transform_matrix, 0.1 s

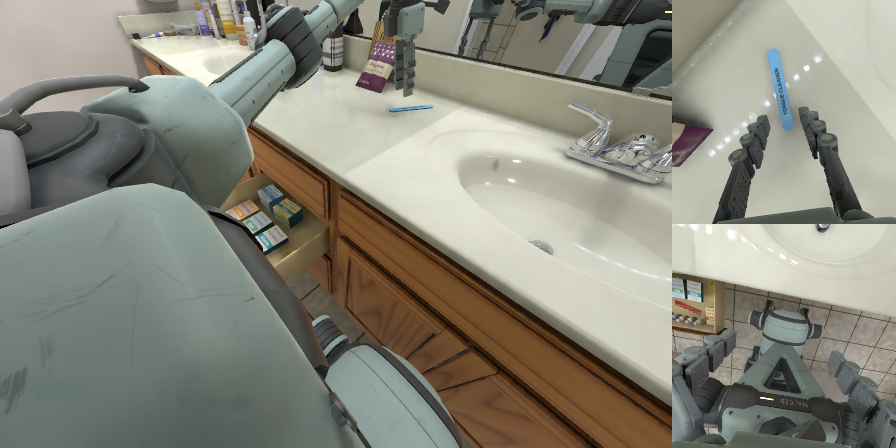R 329 46 1092, 0 0 -100, 0 -100 0, 116. L 715 452 882, 18 -10 -98, -47 -88 0, 43. Head 48 49. Camera 120 59 1091, 44 49 -75, 75 -66 0
right matrix: 1.000 0.003 0.002 0.329 0.003 -1.000 0.002 0.046 0.002 -0.002 -1.000 1.092; gripper: 0.116
left matrix: 0.865 -0.468 0.182 0.715 -0.458 -0.884 -0.096 0.452 0.206 0.000 -0.979 0.882; gripper: 0.043
head: 0.846 0.850

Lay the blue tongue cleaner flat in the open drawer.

left matrix: 0.861 -0.476 0.181 0.715 -0.465 -0.880 -0.098 0.453 0.206 0.000 -0.979 0.882
